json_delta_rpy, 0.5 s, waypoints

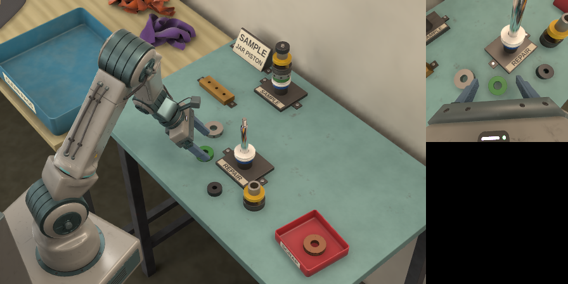R 514 -80 48, 34 -48 -81, -83 -56 -1, 84. Camera -535 -871 1455, 55 40 -73, 55 -83 -4

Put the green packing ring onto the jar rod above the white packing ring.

{"arm": {"position": {"x": 0.2, "y": 0.1, "z": -25.9}, "rotation": {"roll": 0.1, "pitch": 0.0, "yaw": 0.0}}}
